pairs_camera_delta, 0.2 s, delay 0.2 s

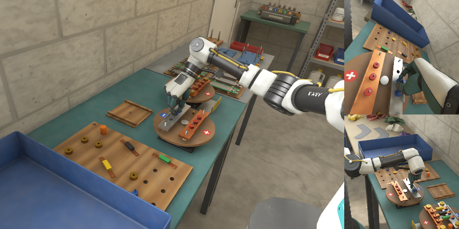R 15 -13 931, -12 82 56, -74 31 -60, 3, tips 15 34 124, 16 59 125, 7 45 62, -10 43 56, -22 42 51. Base. Camera 598, 12 -82 -56

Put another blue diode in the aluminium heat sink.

position x=-1 y=+12 z=+8 rotation rx=-0.1 ry=+0.0 rz=+0.0 grip=-3 thumb thumb_x=+2 thumb_y=+18 thumb_z=-6 index index_x=+3 index_y=-17 index_z=-6 middle middle_x=+0 middle_y=+0 middle_z=+0 ring ring_x=+0 ring_y=+0 ring_z=+0 little little_x=+1 little_y=-1 little_z=+0 | base forward=+0 left=+0 turn_left=+0.0
